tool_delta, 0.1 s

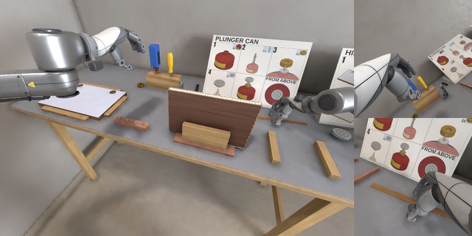R 412 442 513, -36 93 11, 23 -3 97, 16, tips 16 28 123, 18 74 124, 7 47 81, -11 43 71. L -139 186 526, 36 74 56, -40 67 -63, 47, tips 13 -19 134, 25 -83 135, 6 -83 135, -11 -83 131. Base. Camera 451, 0 65 76, 100 0 0

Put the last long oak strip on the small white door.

R498499505500500500501t500500500i500500499m500500500r500500500 L500500500500500500501t500500500i500501500 B500500500
